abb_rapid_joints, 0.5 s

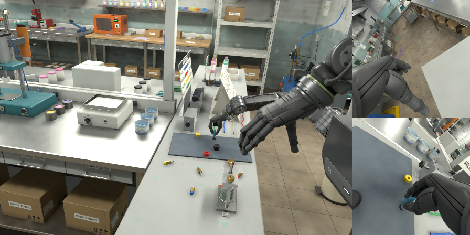R joints 119 94 -127 101 59 -55 48, 464 -542 55, 0 0 -100, 87 -49 0, 7, tips 13 30 105, 20 49 105, 5 50 105, -8 35 51, -18 34 46. L joints 165 46 -133 85 117 -80 26, 486 298 455, 0 0 -100, -100 0 0, 81, tips 13 10 103, 18 -89 104, 3 -90 105, -11 -90 102, -24 -88 86. Torso joints 685. Base. Camera 665 771 719, 0 -91 -41, -100 -3 5
T_ROB_R: MoveAbsJ [119.5,93.6,-127.3,101.4,59.4,-55.1,48.4], vmax, fine, tool0;
T_ROB_R: g_MoveTo 6.8;
T_ROB_R: Set_thumb [12.9,30.1,104.7];
T_ROB_R: Set_index [19.9,49.0,105.4];
T_ROB_R: Set_middle [5.0,50.0,105.5];
T_ROB_R: Set_ring [-8.0,34.7,50.9];
T_ROB_R: Set_little [-17.7,33.7,46.2];
T_ROB_L: MoveAbsJ [165.2,46.1,-133.5,84.7,117.0,-79.9,26.2], vmax, fine, tool0;
T_ROB_L: g_MoveTo 80.6;
T_ROB_L: Set_thumb [12.6,10.4,103.3];
T_ROB_L: Set_index [17.7,-89.0,104.3];
T_ROB_L: Set_middle [3.3,-89.5,105.2];
T_ROB_L: Set_ring [-10.5,-90.1,102.1];
T_ROB_L: Set_little [-23.7,-87.9,85.7];
Set_torso [684.9];
Set_base [0.0,0.0,0.0];

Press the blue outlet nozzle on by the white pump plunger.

T_ROB_R: MoveAbsJ [119.9,85.9,-120.3,114.2,61.6,-65.4,55.5], vmax, fine, tool0;
T_ROB_R: g_MoveTo 0.0;
T_ROB_R: Set_thumb [16.1,54.9,93.5];
T_ROB_R: Set_index [17.9,36.4,100.6];
T_ROB_R: Set_middle [4.4,37.5,98.9];
T_ROB_R: Set_ring [-8.9,34.9,48.3];
T_ROB_R: Set_little [-17.6,33.6,44.2];
Set_base [0.1,-0.1,0.0];
